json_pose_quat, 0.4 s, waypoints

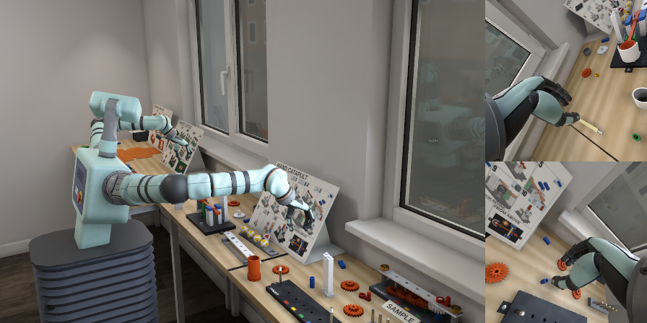R 536 -591 199, -2 4 -100, 98 -20 -3, 32, tips 13 17 104, 17 61 105, 3 62 105. L 496 361 216, 0 -1 -100, -87 50 -1, 25, tips 13 -21 105, 18 -58 105, 4 -58 105. Base. Camera -238 -1752 816, 43 86 -27, 89 -46 -3
{"right": {"position": [0.536, -0.591, 0.199], "rotation": [0.023, -0.775, -0.631, -0.003], "gripper": 0.032, "thumb": [0.013, 0.017, 0.104], "index": [0.017, 0.061, 0.105], "middle": [0.003, 0.062, 0.105]}, "left": {"position": [0.496, 0.361, 0.216], "rotation": [0.001, 0.499, -0.866, 0.005], "gripper": 0.025, "thumb": [0.013, -0.021, 0.105], "index": [0.018, -0.058, 0.105], "middle": [0.004, -0.058, 0.105]}, "base": [0.000, 0.000, 0.000]}

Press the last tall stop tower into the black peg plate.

{"right": {"position": [0.540, -0.602, 0.189], "rotation": [0.029, -0.773, -0.634, 0.000], "thumb": [0.012, 0.017, 0.104]}, "left": {"position": [0.500, 0.350, 0.218], "rotation": [-0.001, 0.503, -0.864, -0.001], "gripper": 0.024, "thumb": [0.013, -0.021, 0.104]}, "base": [0.029, -0.078, 0.000]}
